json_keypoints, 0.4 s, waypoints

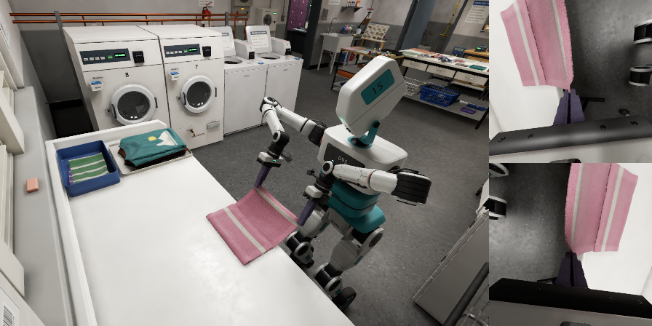R 422 -225 930, 43 3 -90, 90 6 43, 3. L 392 63 931, 43 3 -90, -90 -6 -44, 3. Base. Camera 1017 553 1731, -45 -69 -57, -86 51 6
{"right": {"points": [370.3, -228.0, 1038.4, 411.1, -225.4, 925.0, 432.0, -224.0, 934.9]}, "left": {"points": [339.7, 58.7, 1038.8, 381.6, 62.1, 925.8, 402.1, 63.4, 935.8]}, "base": [0.0, 0.0, 0.000]}

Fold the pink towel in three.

{"right": {"points": [367.0, -228.3, 1067.4, 391.8, -226.7, 949.5, 413.7, -225.2, 956.4]}, "left": {"points": [337.7, 58.6, 1067.5, 362.0, 60.7, 949.4, 384.9, 62.1, 956.6]}, "base": [0.2, 0.0, 0.000]}
